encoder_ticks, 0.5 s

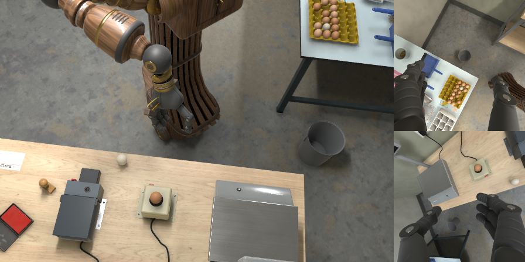R joints 6 122 118 -74 60 2, 504 -444 1319, 43 -6 -90, -81 -46 -36, 69, tips 0 -45 145, 23 41 147, 0 41 147, -23 41 147. L joints 25 99 74 -77 93 -124, 456 696 1381, 43 -7 -90, -32 -95 -8, 126, tips 0 76 145, 23 -74 147, 0 -74 147, -23 -74 147. Torso joints 859. Camera 897 -724 2321, -31 29 -91, 59 80 6
2122,3433,3386,1212,2734,2070,69,0,-45,145,23,41,147,0,41,147,-23,41,147,2334,3178,2891,1171,3109,635,126,0,76,145,23,-74,147,0,-74,147,-23,-74,147,859

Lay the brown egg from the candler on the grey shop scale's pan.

1946,3344,3268,1235,2562,2133,66,0,-43,145,23,41,147,0,41,147,-23,41,147,2348,3169,2889,1158,3121,634,126,0,76,145,23,-74,147,0,-74,147,-23,-74,147,859
